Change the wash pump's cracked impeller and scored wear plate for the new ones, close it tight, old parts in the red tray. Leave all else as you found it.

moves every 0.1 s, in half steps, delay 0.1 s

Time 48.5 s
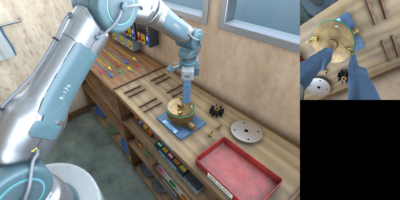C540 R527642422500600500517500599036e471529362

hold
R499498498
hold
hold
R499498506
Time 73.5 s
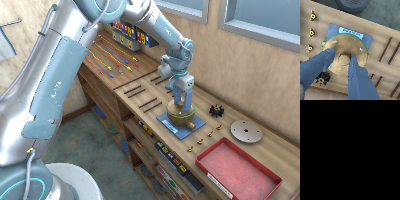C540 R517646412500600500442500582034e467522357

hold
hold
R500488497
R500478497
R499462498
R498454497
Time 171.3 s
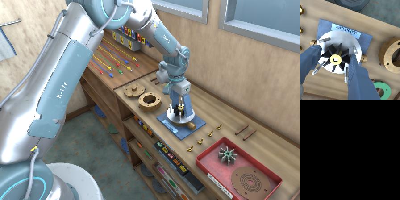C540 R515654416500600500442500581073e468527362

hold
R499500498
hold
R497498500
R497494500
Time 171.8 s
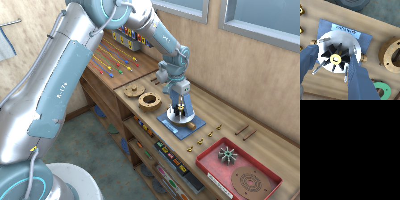C540 R515655416500600500442500581073e468527362

R499468498
R497442500500500500470
R480432513496500498500
R461442531492500493500
R441466551488500491500
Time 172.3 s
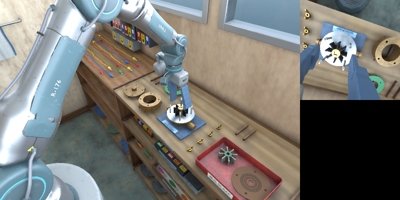C540 R512644419501600498442502581063e465523360

R428492564484500490500
R424510568483500488500
R424516568483498488500
R426526564483498488500
R429538561483500488500
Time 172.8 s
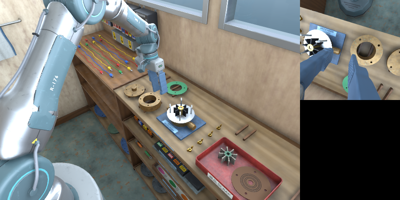C540 R494644437512598483443521579043e453528373

R433546558486500488500
R440548553486498488500
R451542541488498491500
R462532530492500493500
R480514513
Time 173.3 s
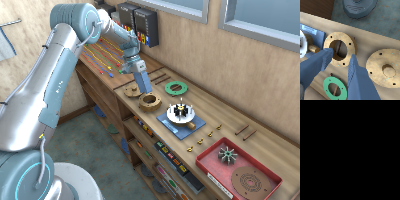C540 R478656451521593469445537575043e442547390

R491502502
hold
R500498497500500500500
hold
hold
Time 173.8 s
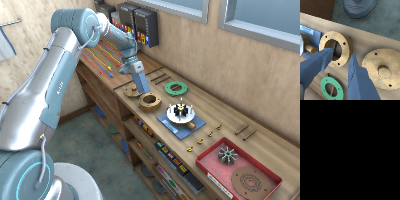C540 R476657453522592469446539575043e441551393

R500514497
R502530496500500500494
R505534493
R505526491
R504522492
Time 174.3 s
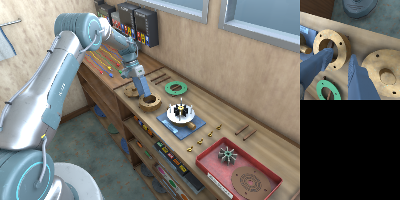C540 R477663452522592468446539575037e441554394

R499518496
R499518498
R499516498
R500510497
R499504498503498500500
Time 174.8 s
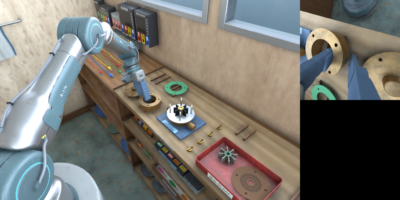C540 R477669452523592468446539575037e442557395

hold
R500502500500500500473
hold
hold
hold
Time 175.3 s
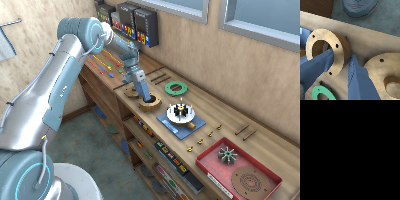C540 R478669452523592469446539575031e442557395

R497502500
R499502498500498500500
R499502496
R501502494
R502500493
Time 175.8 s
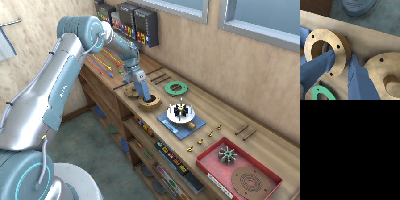C540 R478669452522593470445537575029e442556395

R502494493
R502488493497500500500
R502480493
R502474493
R501468494498500497500
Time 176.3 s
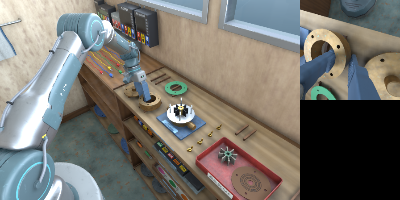C540 R478668451520594471445535576029e443554394

R499466496
R497458500
R498458501493500495500
R497470500
hold
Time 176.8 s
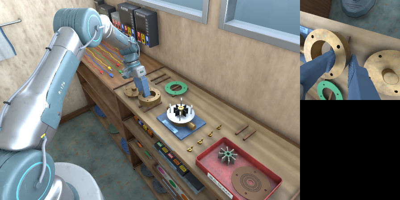C540 R478662451521594471445535576029e442550392

hold
hold
R500486497493500495500
hold
R500480497
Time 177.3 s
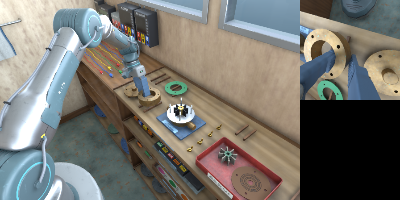C540 R478662451521593470445536575029e442551392

R499464496
R499444496
R498432497
R504426492
R513428484498500497500
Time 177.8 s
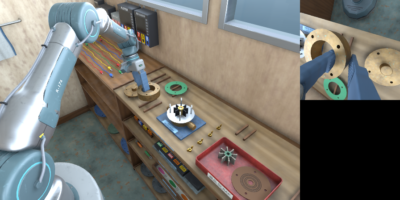C540 R478650451521593471445536575029e441544389

R529438472
R545454457496502498500
R554470449496502498500
R559482446
R558486444496500498500
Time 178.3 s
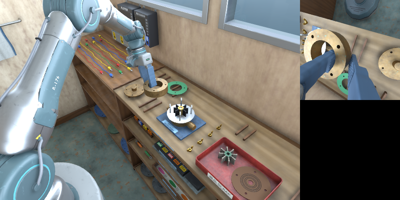C540 R488642442520594472445534576029e445536383

R556488445
R556488445
R556488445495502497500
R553488448
R548488454
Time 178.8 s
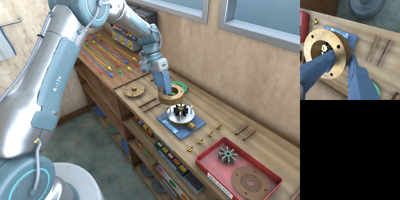C540 R504643428518594472445533577029e454530375

R539488462496500495500
R528488471
R517488479
hold
R500488497
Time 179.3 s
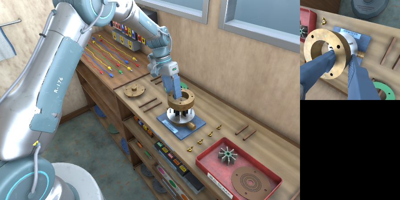C540 R512643420519594473445533577029e458528370

hold
hold
R499488496496500498500
hold
R499494496496502498500
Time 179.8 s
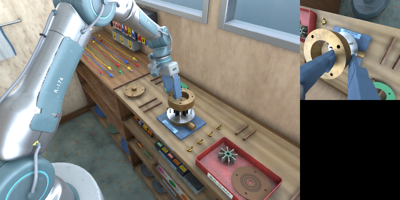C540 R512643420518595473445532577029e459528370

R498498497
R498500497
R499498496
R499498496
R499500496
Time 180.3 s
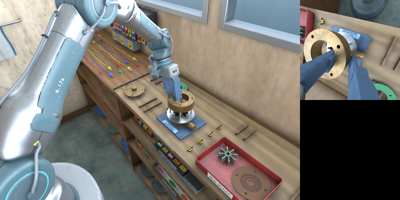C540 R512645420517595473446532578029e459529371

R500500497
R499500498
R498498497498500497500
R498498497
R499494496
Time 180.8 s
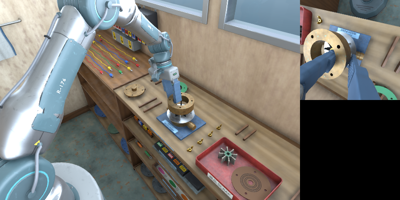C540 R512649420517595474446531578028e460530372

hold
hold
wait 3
R501486494
hold
hold
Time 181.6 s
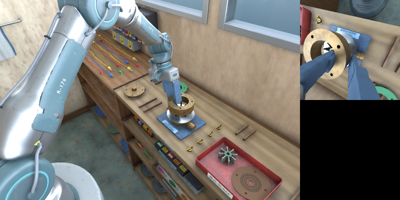C540 R512649420517595474446531578028e460531372

hold
R499496496
R499504496
R499508496
R499508496495500497509
R501500494493500495500
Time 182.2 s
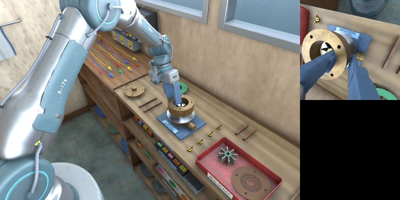C540 R512651420517595474446532578027e460532372

R501502492496498495506
R503504490486498488500
R506502485475498481507
R507500487471500479500
R506502485475500481500
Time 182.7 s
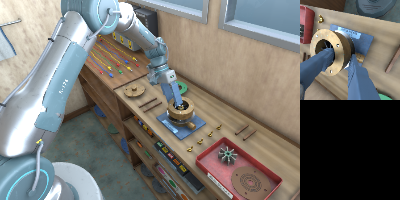C540 R512653420526590464447544573040e459535376

R504506486482500486500
R504508486487500490500
R503508490
R501506492496502498503
R499504493
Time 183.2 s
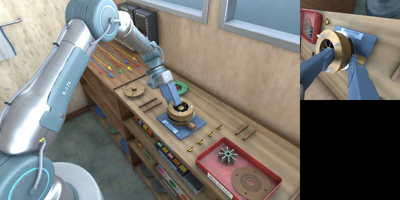C540 R512655420533583454452556567040e457543382

R499506496497500500500
R496508498
R494508499
hold
R496506498
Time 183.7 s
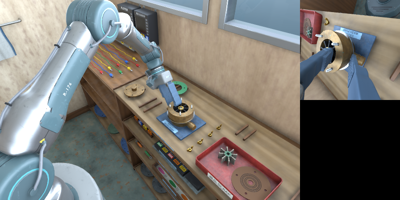C540 R512656421533582454452557567043e457544384

hold
hold
R492478503
R490452510501500502500
R493442521505500503500
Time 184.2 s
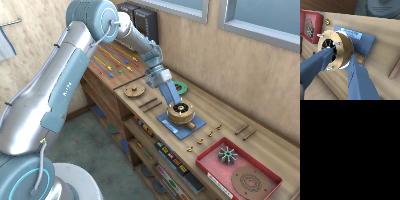C540 R511653422533582453452557567043e456544384

R501452530512500509500
R513470546520500515500
R523486555526500520500
R525496561529500521500
R527500563530502522500
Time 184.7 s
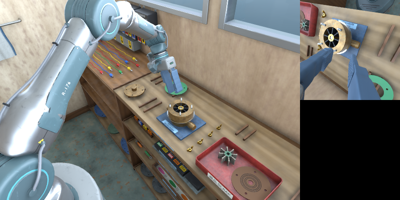C540 R514645434523592467447540574043e458541381

R522506564530502522500
R523512561532500521500
R520520558532500521500
R517526558532500521500
R515536554530500522500
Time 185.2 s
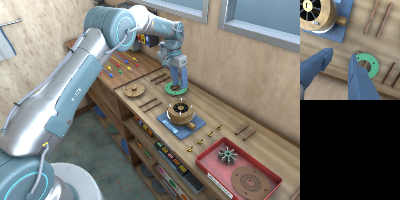C540 R520648451504600493443508581043e467549380

R514538553530500522500
R514538547529500521500
R511534540526502517500
R506520523517502509500
R499506506508500504500
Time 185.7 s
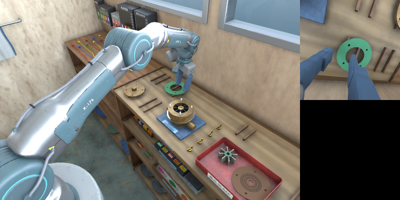C540 R524658464487598518444478580043e477564381

hold
hold
R500498497
hold
R500508497
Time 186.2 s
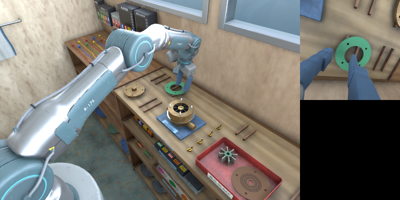C540 R524658465486597519444476579043e477565381

R500526497
R500536497
R500534497
R499524496
R501518494
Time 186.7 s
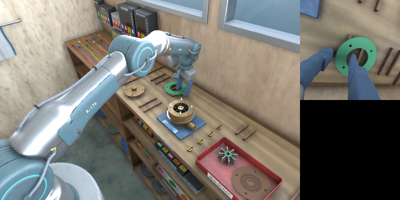C540 R525666465486597519444476579043e478570382

R501508494
R501502494
hold
R499498496500500500482
hold
R499498496
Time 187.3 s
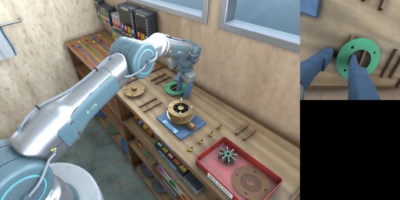C540 R525668465486597519444476579043e479571382

hold
hold
hold
R499496496500500500495
R499490496
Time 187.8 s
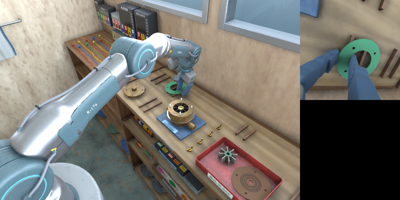C540 R525668464486597519444476579028e479571382

R499482496
R498472497
R498464497
R498458497
R499460496
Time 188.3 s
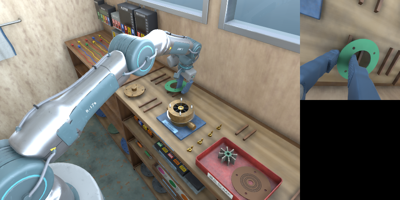C540 R525663464486597519444476579027e478568381

R500472497
hold
hold
hold
hold
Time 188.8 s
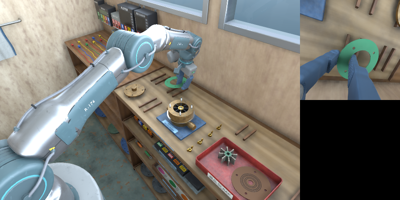C540 R525658464486597519444476580027e478566381

R498474481
R499450463501500502500
R498430443504500502500
R498430430502500503500
R497444416504498505500
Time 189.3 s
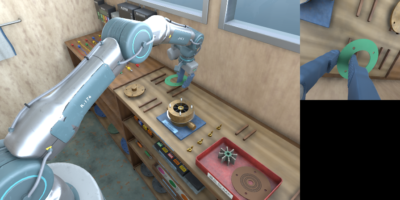C540 R525650458486597521444475579026e477553376

R499464404504498505500
R500482396
R499492414502500503500
R498498456
hold
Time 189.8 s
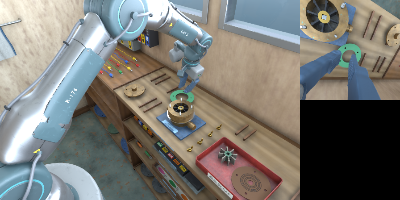C540 R524642434483596524444470578023e476532361

hold
R506510521495504497521
R517524540489508493500
R518550549484510490500
R517568540483510488500
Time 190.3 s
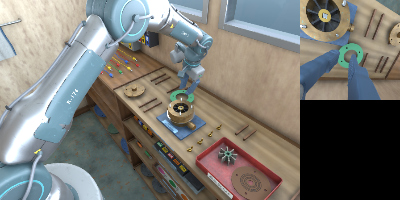C540 R526644438485597521446474580037e477537364

R510568525487510490500
R504554512491508492500
R501530502495504494500
R502508499
hold
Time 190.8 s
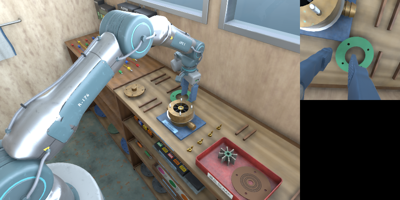C540 R529660444494599510451488586044e478551374

hold
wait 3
R497498500
hold
hold
hold
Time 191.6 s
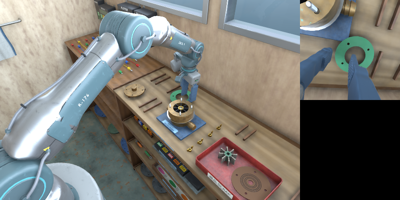C540 R529660445494599510451488586044e478551374

R499512493500502500500
R503528490
R501532492
R502524496
R499518496
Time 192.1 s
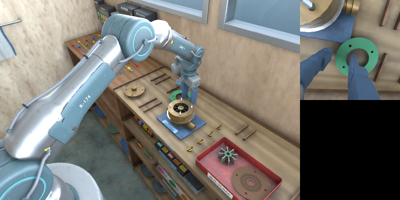C540 R529665444494599510452488587044e479554374

R499514496
R501506494
hold
hold
R500496497500500500481
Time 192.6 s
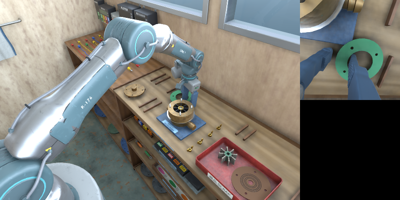C540 R530669443494599510451488587044e479555375

hold
hold
hold
hold
hold
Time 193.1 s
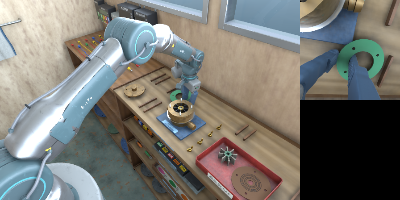C540 R530669443494599510451488587030e480556375

R498496497500500500495
R498490497
R499484498
R500478497
R500474497
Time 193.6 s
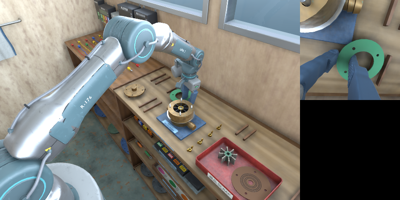C540 R530667443494599510451488587029e479555375

R500468497
R499468498
R499478498
R499490496
R499496496
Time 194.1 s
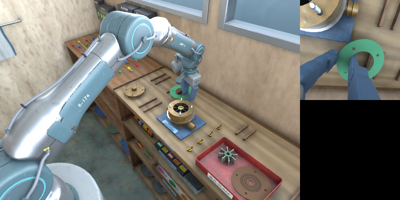C540 R530661443494599510451488587029e478551374

hold
R499494498
R499476496
R499456493500498500500
R499436488501496502500
R498428484501494502500
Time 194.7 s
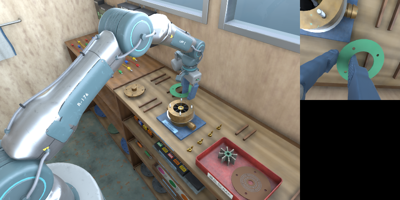C540 R530656443494599510451488586029e478548372

R496432465501494502500
R492444445500494500500
R489466425500494500500
R488486413501494502500
R488500407500494503500
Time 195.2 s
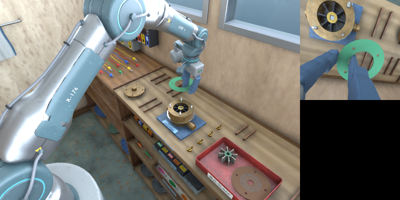C540 R528642432493599511446487583029e474533364

R489502409498494501500
R489502415498494501500
R489500425500496500500
R490500439500496500500
R493500455
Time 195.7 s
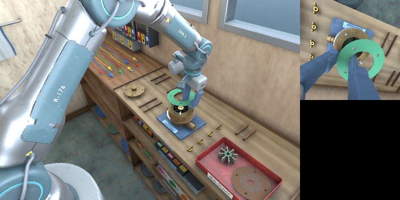C540 R525643410492599511442486580029e473522352

R496500475
R498498491
hold
hold
R498502497
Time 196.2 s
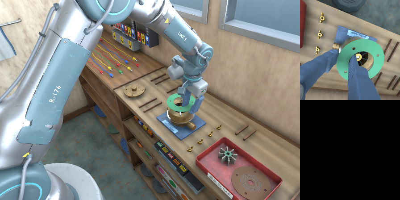C540 R524643404492599511441486580029e472520349

R498508497
R498512497
R499510498
R499508498
R499506498
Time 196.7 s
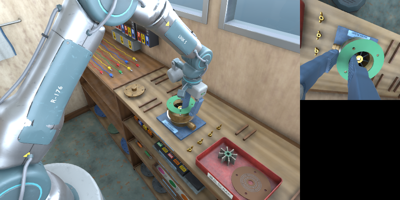C540 R524646403491599511441486580029e473521350

R499508498
R499508498
hold
hold
hold
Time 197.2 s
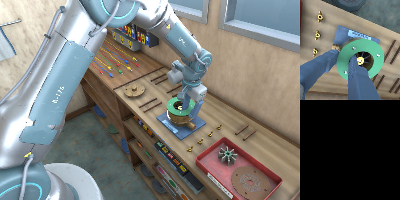C540 R524648403492599511441486580029e474522350

R499498498493500495500
R500500497484500490510
R499500498488500491509
hold
hold
